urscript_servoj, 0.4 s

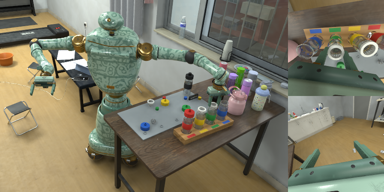R joints 71 83 -76 129 12 -36 -88, 558 -311 975, 92 25 -30, 26 -97 -1, 110. L joints 63 93 -50 60 128 -111 28, 342 730 932, 1 -1 -100, 41 -91 1, 48. Torso joints 245. Base. Camera 1776 476 1840, -84 -11 -54, -17 98 6
servoj([1.2338, 1.4566, -1.3189, 2.2583, 0.2063, -0.6335, -1.5397]) # right
rq_move(0) # right
servoj([1.0917, 1.6208, -0.8789, 1.0495, 2.2334, -1.9293, 0.4881]) # left
rq_move(143) # left
set_torso([0.245])
set_base([0.000, 0.000, 0.0000])

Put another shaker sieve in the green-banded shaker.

servoj([1.2355, 1.4547, -1.3187, 2.2600, 0.2113, -0.6380, -1.5425]) # right
servoj([1.0955, 1.6020, -0.8729, 1.0144, 2.2202, -1.9392, 0.4722]) # left
rq_move(166) # left
